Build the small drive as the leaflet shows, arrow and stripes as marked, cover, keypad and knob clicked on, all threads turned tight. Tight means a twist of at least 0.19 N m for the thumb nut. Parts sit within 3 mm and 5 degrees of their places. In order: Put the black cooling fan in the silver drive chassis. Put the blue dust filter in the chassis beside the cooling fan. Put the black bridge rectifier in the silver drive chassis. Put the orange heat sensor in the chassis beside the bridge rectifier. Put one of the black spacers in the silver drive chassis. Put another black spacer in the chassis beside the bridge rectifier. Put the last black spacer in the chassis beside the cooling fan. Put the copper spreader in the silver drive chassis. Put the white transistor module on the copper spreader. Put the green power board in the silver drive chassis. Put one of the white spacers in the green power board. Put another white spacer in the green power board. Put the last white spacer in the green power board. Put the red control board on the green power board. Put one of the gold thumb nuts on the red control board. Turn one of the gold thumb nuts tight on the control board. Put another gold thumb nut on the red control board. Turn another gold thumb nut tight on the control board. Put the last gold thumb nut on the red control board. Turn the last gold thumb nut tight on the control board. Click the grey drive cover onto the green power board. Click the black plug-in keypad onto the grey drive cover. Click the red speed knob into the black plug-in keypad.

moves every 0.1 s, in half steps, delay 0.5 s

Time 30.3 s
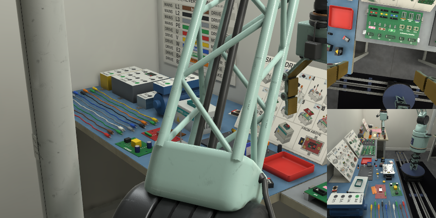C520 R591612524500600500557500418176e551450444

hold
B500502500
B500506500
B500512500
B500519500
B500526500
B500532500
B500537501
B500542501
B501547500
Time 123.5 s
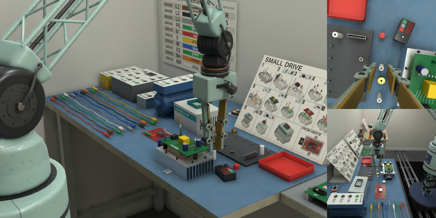C520 R538671631500600500418500443032e501483588

hold
hold
hold
hold
hold
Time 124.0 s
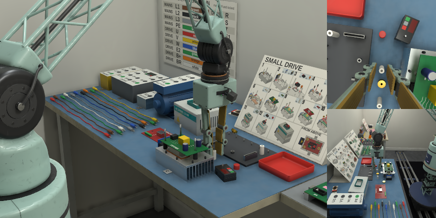C520 R538675631500600500418500443032e502486589

R500500500500500500495
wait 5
R490460500
R478418502
R460396504
R444404507
R429406509
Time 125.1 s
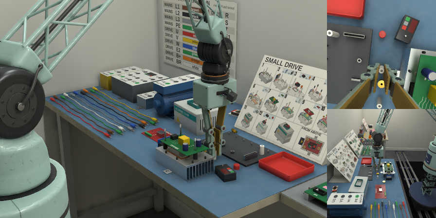C520 R538675631500600500418500443013e502486589

R420406509
R425426510
R435452506
R455494505
R471526503
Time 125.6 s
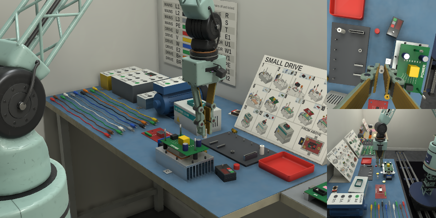C520 R526650632501600501417501444013e486466581

R487528503
R496508501501500502500
hold
hold
R500504500
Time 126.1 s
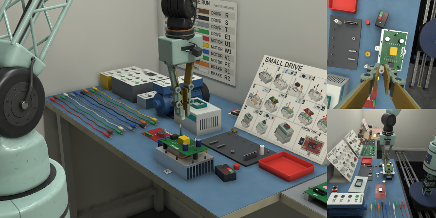C520 R511641634501600500417501443013e475458578

R500508500
R501510502
R500510500
R500512500
R500514500
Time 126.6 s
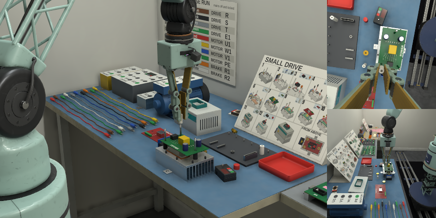C520 R510643634500600500417500444013e475459580

R500512500
R500510500
R500506500
hold
hold
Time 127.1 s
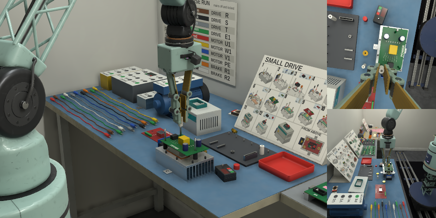C520 R510646634500600500417500444013e476461582

hold
R500524500
R500546500
R500542500
R500516500
hold
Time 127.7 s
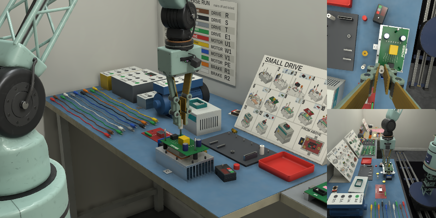C520 R510648634500600500417500444013e477462583

hold
R500502500
hold
R500502500500500500510
R500502500500500500507
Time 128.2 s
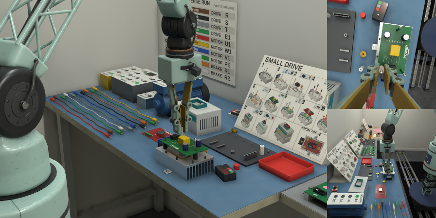C520 R510655634500600500417500444013e480467587

hold
hold
R499496498
R500460500
R501428502
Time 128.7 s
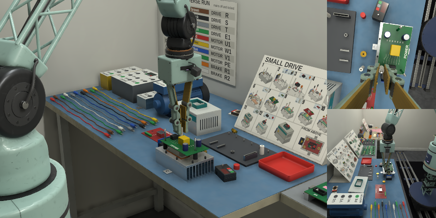C520 R510655634500600500417500444013e480467587

R506436511
R516472526
R532494549
R541504562498500501510
R540532565
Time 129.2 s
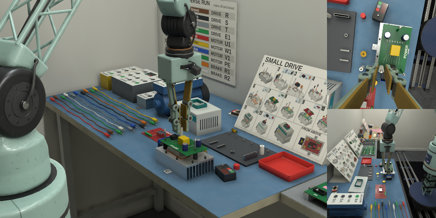C520 R510650634500600500417500443020e477462582

R534564555
R521586535
R510590515
R503576503
R500552500
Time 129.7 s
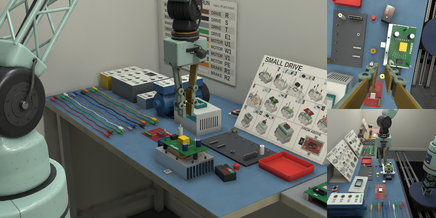C520 R516643643500600500417499444020e478464585

R499524498
hold
hold
hold
R500516500
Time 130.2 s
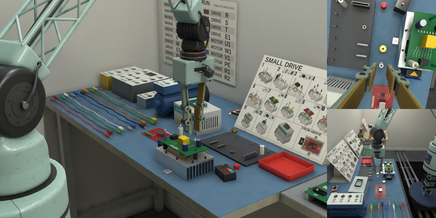C520 R521664652499600498418498444030e486481597

R500530500
R500538500
R499534498
R500524500
R500514500
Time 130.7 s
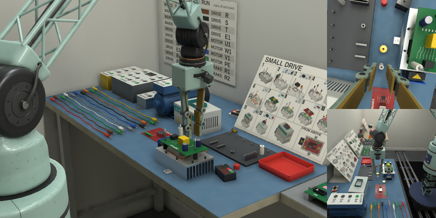C520 R521667651500600500417500443030e487483599

hold
R500498500502500499478
hold
R500500500
hold
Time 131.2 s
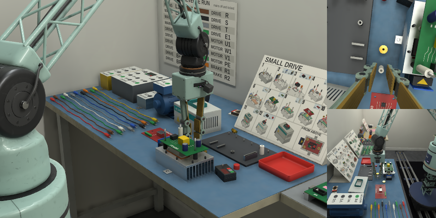C520 R521675651500600500417499444030e489489602

hold
hold
R500500500500500500495
hold
hold
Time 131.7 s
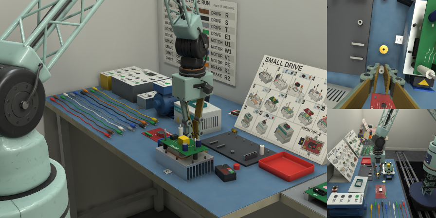C520 R521675651500600500418500443013e489488602

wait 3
R500460500
R500420500
R496398495
R494406492
R478406476
R460404458
R441416434
R426436419
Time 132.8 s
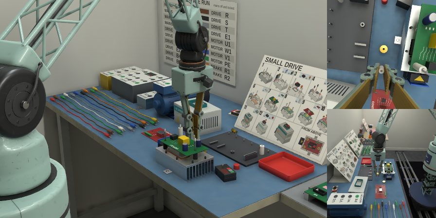C520 R521666651501600501418501443013e487482598

R424472417
R433506428
R454532450
R471538467
R487526485
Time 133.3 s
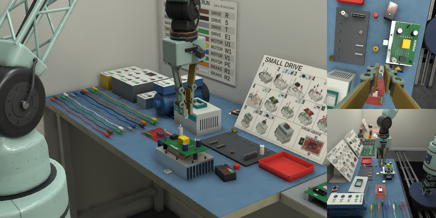C520 R513641642501600502417502444013e475461582

R496510495
hold
hold
R500502500
R501506502
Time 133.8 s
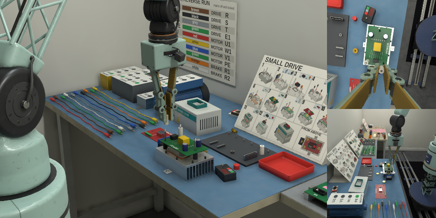C520 R498642626501600501418501443013e469454577

R501510502
R500510500
R500510500
R500514500
R500514500
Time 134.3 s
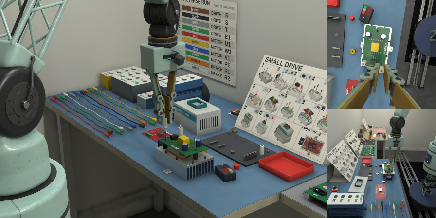C520 R498643625500600500417500443013e469455578

R500512500
R500508500
hold
hold
hold
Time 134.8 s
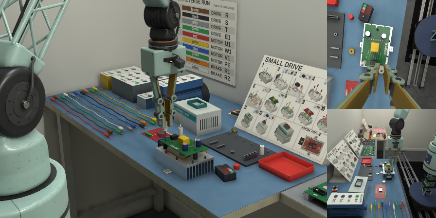C520 R498646625500600500417500444013e470456580

hold
R500524500
R500546500
R501540502
R500516500
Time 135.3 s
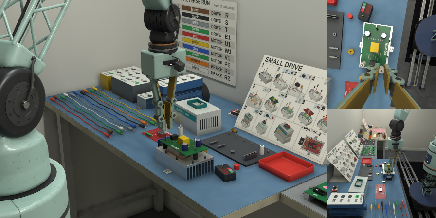C520 R498648625500600500418500443013e471457581

R500502500
hold
hold
R500502500500502500510
R500502500500502500507
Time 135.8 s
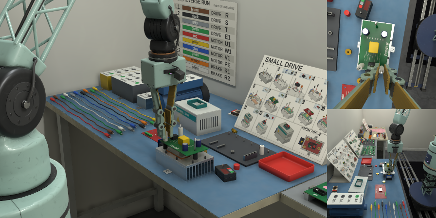C520 R498655625500600500418500443013e473462585

hold
hold
R500480500
R500442500
R507430499
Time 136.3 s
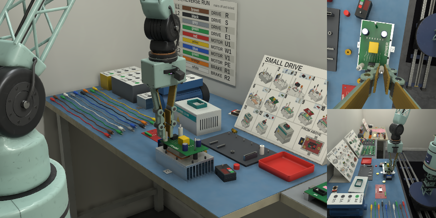C520 R498655625500600500417500444015e474462585

R518456500
R541484506
R566492508497500500500
R590492509496500498510
R613494511
